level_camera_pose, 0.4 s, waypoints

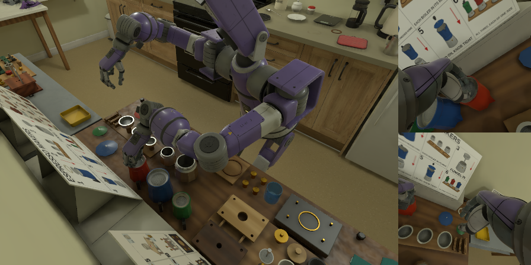R -334 528 827, 0 100 0, -81 0 -58, 16, tips 15 31 124, 24 62 125, 6 62 125, -10 40 66. L -249 736 603, 0 100 1, 66 0 75, 16, tips 16 -34 122, 23 -64 124, 6 -65 124, -10 -40 65. Base. Camera 832, 0 70 72, 100 0 0
R416632457500600500419500442016t500500500i500500500m500500500r500500500 L438684401500600501566500575016t500500500i500500500m500500500r500500500 B500500500

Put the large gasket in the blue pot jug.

R417632457500600500419500442016t500500499 L438681401500600501566500575026t498508502i501498501m500498502r500500501
